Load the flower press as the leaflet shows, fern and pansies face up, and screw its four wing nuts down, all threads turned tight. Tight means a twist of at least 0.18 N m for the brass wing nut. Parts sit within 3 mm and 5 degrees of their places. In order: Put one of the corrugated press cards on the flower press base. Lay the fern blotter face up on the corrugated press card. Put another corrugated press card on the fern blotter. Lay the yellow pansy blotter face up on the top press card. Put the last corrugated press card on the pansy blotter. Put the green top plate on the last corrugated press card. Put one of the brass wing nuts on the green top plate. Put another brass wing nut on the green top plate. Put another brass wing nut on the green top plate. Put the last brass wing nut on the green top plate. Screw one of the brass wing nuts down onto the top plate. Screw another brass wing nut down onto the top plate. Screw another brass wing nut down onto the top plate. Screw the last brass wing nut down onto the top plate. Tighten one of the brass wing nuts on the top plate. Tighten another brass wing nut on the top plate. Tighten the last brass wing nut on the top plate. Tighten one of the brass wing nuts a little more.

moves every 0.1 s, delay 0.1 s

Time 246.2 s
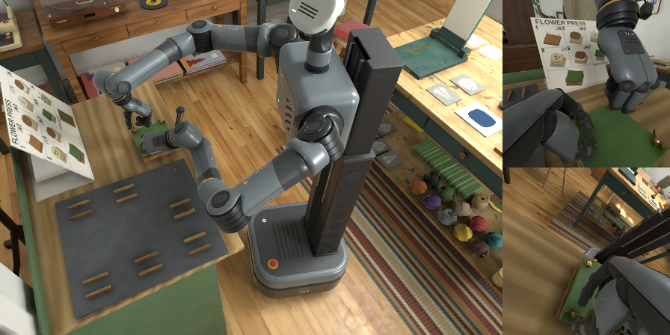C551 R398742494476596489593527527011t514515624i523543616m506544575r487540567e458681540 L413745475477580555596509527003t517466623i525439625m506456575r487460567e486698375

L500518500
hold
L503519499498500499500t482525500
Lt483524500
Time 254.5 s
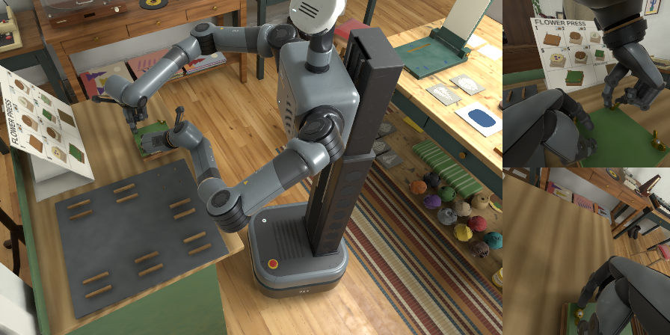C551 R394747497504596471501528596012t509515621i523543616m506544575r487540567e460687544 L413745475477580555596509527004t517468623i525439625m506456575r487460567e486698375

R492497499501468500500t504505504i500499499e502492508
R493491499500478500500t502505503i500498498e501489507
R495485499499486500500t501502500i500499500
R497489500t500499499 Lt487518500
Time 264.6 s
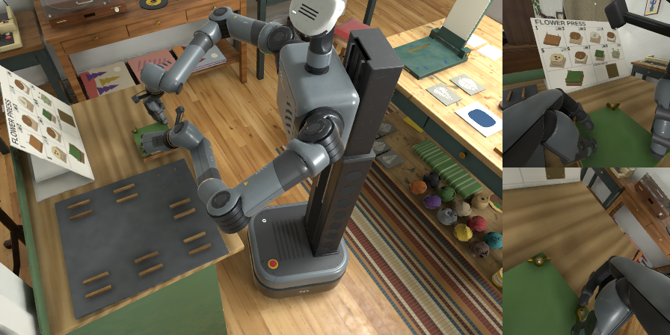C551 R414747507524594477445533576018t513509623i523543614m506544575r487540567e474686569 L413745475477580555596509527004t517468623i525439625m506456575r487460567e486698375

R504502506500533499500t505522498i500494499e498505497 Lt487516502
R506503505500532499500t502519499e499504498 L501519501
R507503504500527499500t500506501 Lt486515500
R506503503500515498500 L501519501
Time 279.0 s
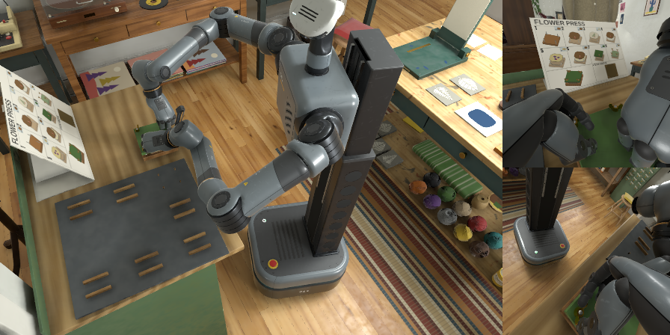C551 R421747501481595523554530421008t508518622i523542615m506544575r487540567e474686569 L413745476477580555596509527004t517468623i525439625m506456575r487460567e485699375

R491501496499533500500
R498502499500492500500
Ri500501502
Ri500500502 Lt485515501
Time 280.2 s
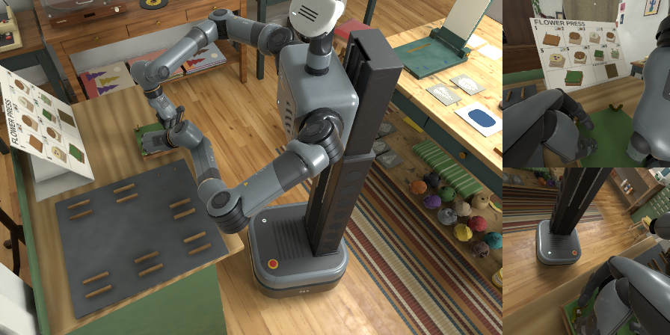C551 R422746502473595513580530447009t513518622i523543617m506544575r487540567e473687568 L413744476477580555596509527004t517468624i525439625m506456575r487460567e485699375

R499485503500489499500i500499498
R498491502
Ri500500501 Lt485515500
Ri500500501
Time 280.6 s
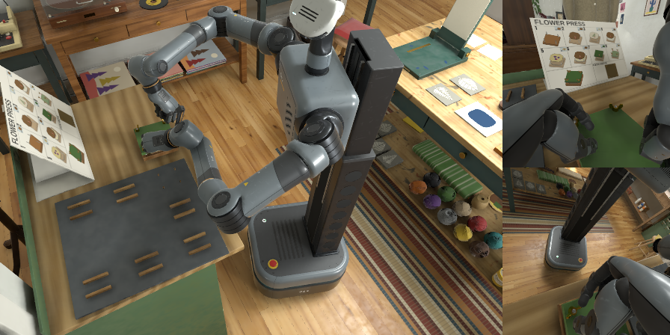C551 R422741503472596509586529459008t514518622i523542615m506544575r487540567e473684568 L413744476477580555596509527004t517467624i525439625m506456575r487460567e485699375

R498502499
R498502499
R493500498500503500500
R483497494500509500500
R472496487500517500500
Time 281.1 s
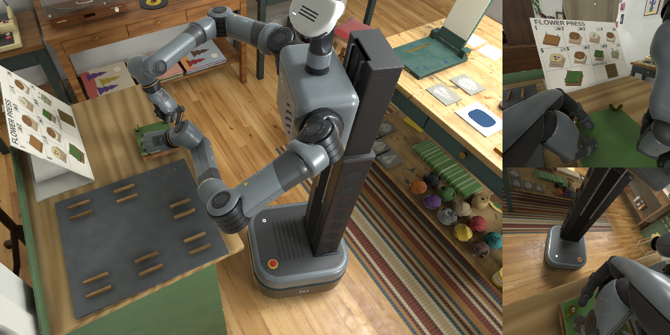C551 R421741502472596510585529456008t514518622i523542616m506544575r487540567e472684567 L413744476477580555596509527004t517467623i525439625m506456575r487460567e485699375

R460498481500525499500
R454501479500529499500
R455502480500528500500
R464504484500523501500
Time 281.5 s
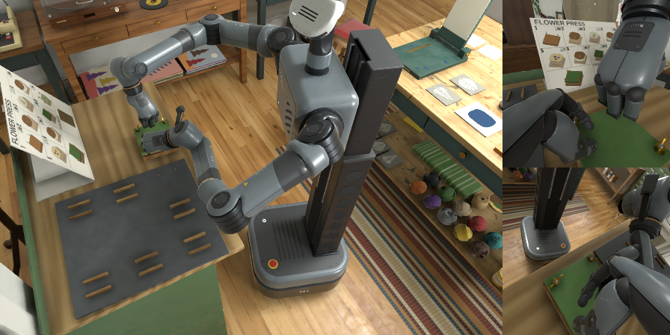C551 R405739495479596519564528428008t514518622i523542616m506544575r487540567e465685557 L413744476477580555596509527004t517468623i525439625m506456575r487460567e485699375

R475507490500515501500
R485509495500508501500
hold
hold
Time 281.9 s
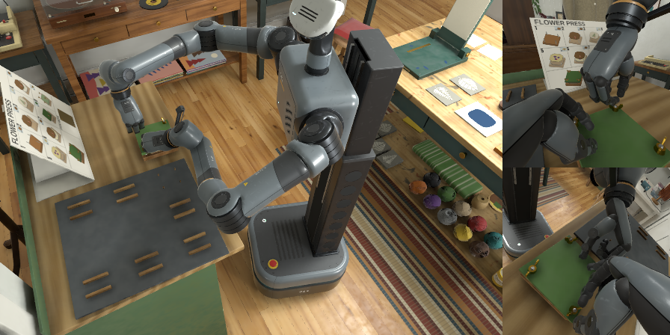C551 R397741491482596523548529417008t514518622i523542616m506544575r487540567e461687549 L413744476477580555596509527004t517468623i525439625m506456575r487460567e485699375

hold
R497503500500501500500
R497505499500503500500
R498507498500504499500
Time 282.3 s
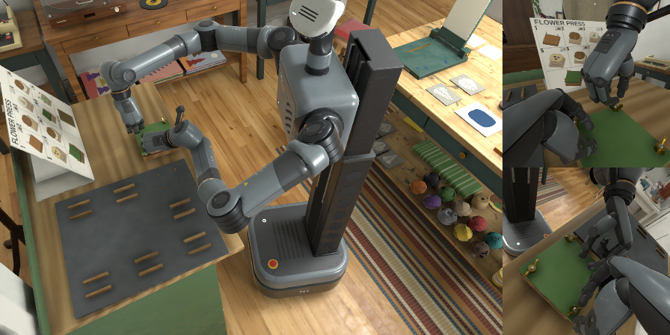C551 R397742491482595523547529417008t514518622i523542616m506544575r487540567e461687549 L413744476477580555596509527004t517468623i525439625m506456575r487460567e485699375

R498507499500503499500e501500501
R498508500e500498501
R497507500500501500500
R497508499500501500500
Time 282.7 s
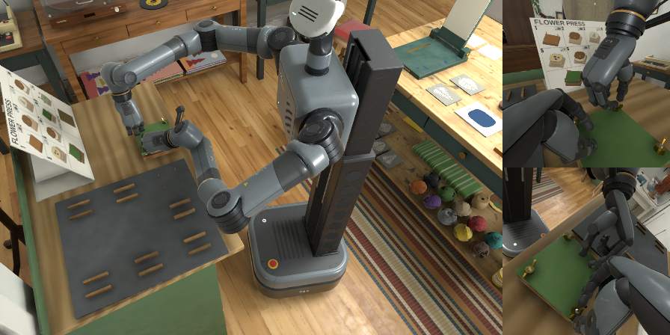C551 R397744491483596524544529415008t514518622i523542616m506544575r487540567e461687549 L413745476477580555596509527004t517468623i525439625m506456575r487460567e485699375

R497508499500502500500 Lt484514500
R497508500500503500500
R496507500500507500500
R495505499500518499500
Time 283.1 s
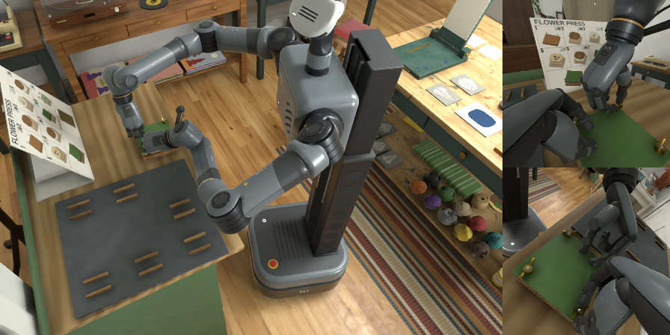C551 R397747491484596525540529413008t514518622i523542615m506544575r487540567e462688550 L413744476477580555596509527004t517468623i525439625m506456575r487460567e485699375

R493503498500528499500i500501500
R492503499500532500500i500503501
R492503499500533500500i500504502
R491503500499533500500i500505502
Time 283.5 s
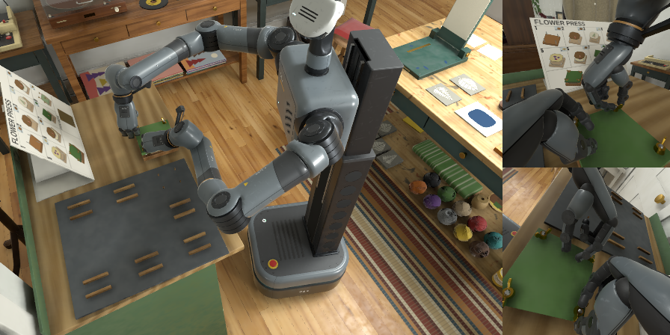C551 R395747491495595529503530405008t511518622i523542614m506544575r487540567e463689552 L413744476477580555596509527004t517468623i525439625m506456575r487460567e485699375

R491503500499533500500i501505503
R490502501500533500500i500506504e503495507
R497503499500497500500e499500499
R498502499500484500500
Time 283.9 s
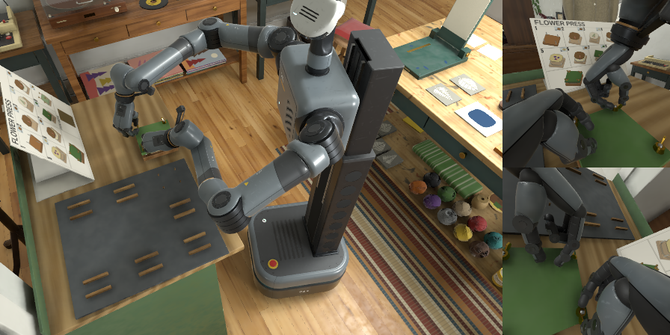C551 R394747491508595529464529411007t502519621i523541614m506544575r487540567e464688555 L413745476477580555596509527003t517467623i525439625m506456575r487460567e485699375

Ri500500501
Lt485515500
hold
R496503500500499500500i500502500
R499503500500485500500i500503500
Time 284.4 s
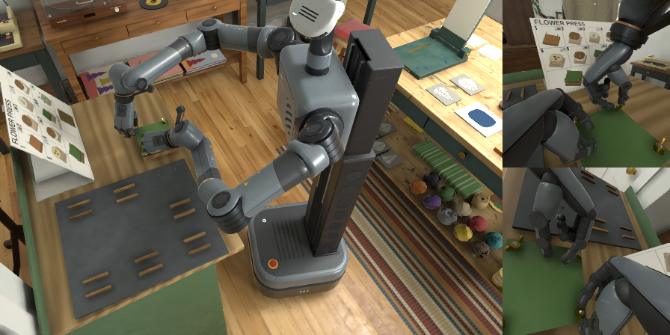C551 R395747491503596529478529407008t506518622i523541615m506544575r487540567e464689554 L413745476477580555596509527004t517467623i525439625m506456575r487460567e485699375

R501502499500468500500i500504500
R502500499500465500500i501504501
R502497499500471500500i500500501
R502491500500479499500i500497501 L499513498
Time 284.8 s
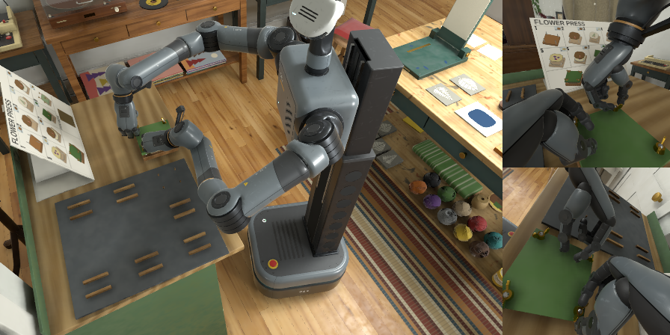C551 R395747491492596528512529405010t512517622i523544615m506544575r487540567e463689552 L413745476477580555596509527004t517468623i525439625m506456575r487460567e485699375

R501484500500487499500i500497500 L498506500
R500474503500494500500 L498498500
R501478504501498500500 L500498499
R501489503 L501500499t493508501
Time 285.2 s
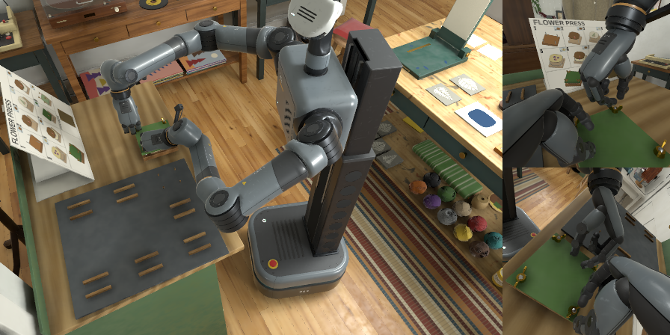C551 R396742491487596526532529410008t514518622i523542616m506544575r487540567e462687551 L412744477478581555596508527007t512471623i525439625m506456575r487460567e485698375

Lt497504501
Lt499501501
Lt501499500
R500500500 L500500500500500500500t503497500
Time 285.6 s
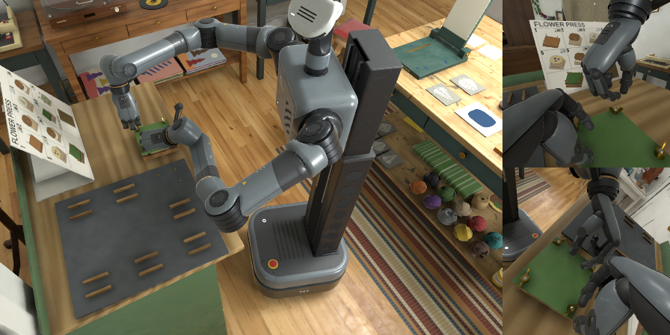C551 R396737492486595526533529410008t514518622i523542615m506544575r487540567e462686552 L412743476478581554596508527013t506477624i525439625m506456575r487460567e485698375

Lt505495500
Lt508494500
L500501500t508494499
hold
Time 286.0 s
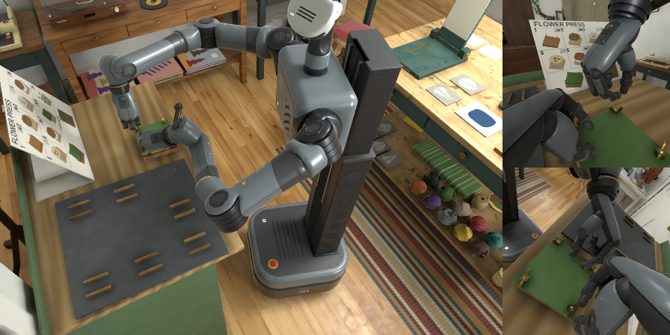C551 R396737492486596526533529410008t514518622i523542615m506544575r487540567e462685552 L412743476478581554596508527008t512472624i525439625m506456575r487460567e485698375

R501497501 L500499500t503497499
R501490503 L500497501
R504480512 L501492501499500500500
R510471525 L501487501
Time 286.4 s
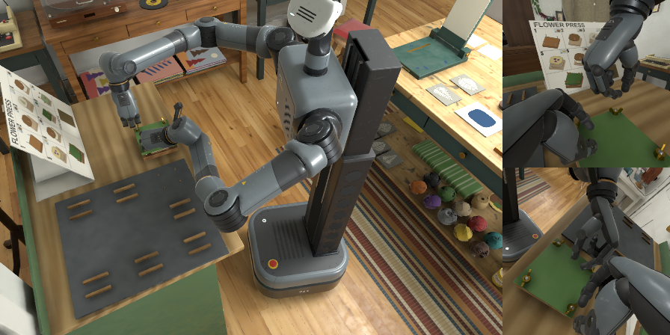C551 R396735492486596526533529410008t514518622i523542615m506544575r487540567e462685552 L412742476478581554596508527005t516468623i525439625m506456575r487460567e485698375

R513468533 L502478499
R513470532 L504469496e500481492
R510477526 L510466487e505477484
R507484518 L518469477e513479476
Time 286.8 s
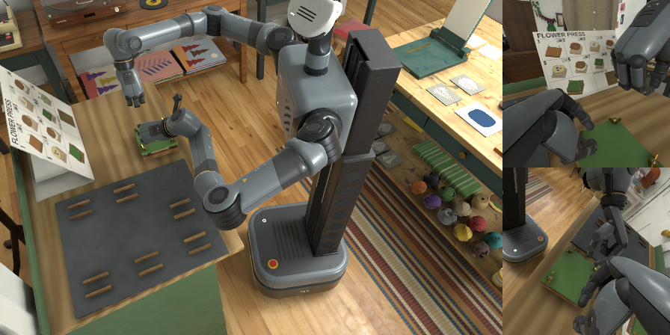C551 R402721506486595526532529410008t514518622i523542615m506544575r487540567e468679562 L414731475478582553596508527005t516468623i525439625m506456575r487460567e484692373

R504490510 L521473471e520483471
L521477472e522484472
L517483478e519486478
L512489485
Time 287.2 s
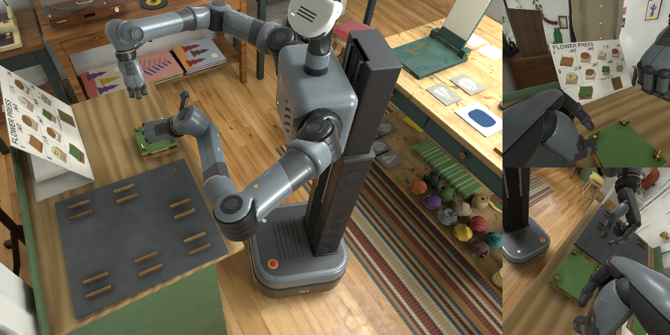C551 R403717509486596526533529410008t514518622i523542615m506544575r487540567e470677566 L422720464478581553596509527005t516468623i525439625m506456575r487460567e491684362

R500500501 L507493492
hold
hold
L500500500
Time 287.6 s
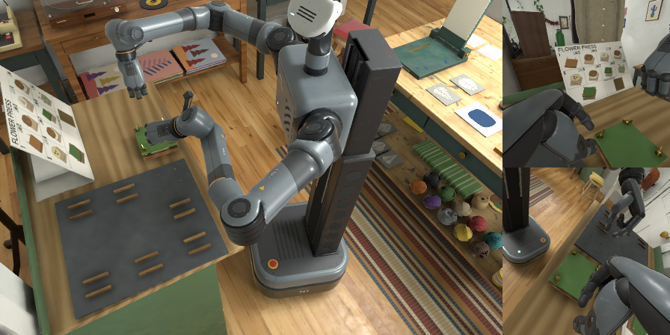C551 R403717510486596526533529410008t514518622i523542615m506544575r487540567e470677566 L425718461478582553596508527005t516468623i525439625m506456575r487460567e496682358

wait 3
R502500500 L502499500
R503499500 L503498499
hold
hold
